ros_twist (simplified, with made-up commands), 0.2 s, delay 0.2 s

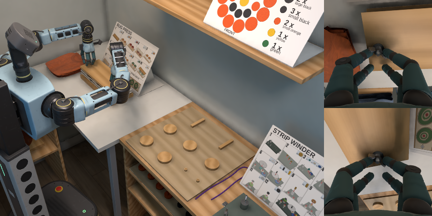R 537 -68 108, -4 -7 -100, 92 -40 -1, 17, tips 19 -16 131, 19 16 131, -19 17 131, -19 -17 131. L 581 253 107, -8 2 -100, -25 -97 0, 17, tips 19 16 131, 19 -17 131, -19 -16 131, -19 16 131. Base. Camera -541 -1298 1257, 59 51 -63, 66 -75 1

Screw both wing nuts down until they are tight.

right_twist: {linear: {x: 0.000, y: 0.000, z: 0.000}, angular: {x: 0.00, y: 0.00, z: 0.00}}
right_gripper: {position: 0.017}
right_thumb: {thumb_x: 0.000, thumb_y: 0.000, thumb_z: 0.000}
right_index: {index_x: 0.000, index_y: 0.000, index_z: 0.000}
right_middle: {middle_x: 0.000, middle_y: 0.000, middle_z: 0.000}
right_ring: {ring_x: 0.000, ring_y: 0.000, ring_z: 0.000}
left_twist: {linear: {x: 0.005, y: 0.019, z: 0.000}, angular: {x: 0.00, y: 0.00, z: -1.21}}
left_gripper: {position: 0.002}
left_thumb: {thumb_x: 0.000, thumb_y: 0.000, thumb_z: 0.000}
left_index: {index_x: 0.000, index_y: 0.000, index_z: 0.000}
left_middle: {middle_x: 0.000, middle_y: 0.000, middle_z: 0.000}
left_ring: {ring_x: 0.000, ring_y: 0.000, ring_z: 0.000}
cmd_vel: {linear: {x: 0.000, y: 0.000}, angular: {z: 0.00}}
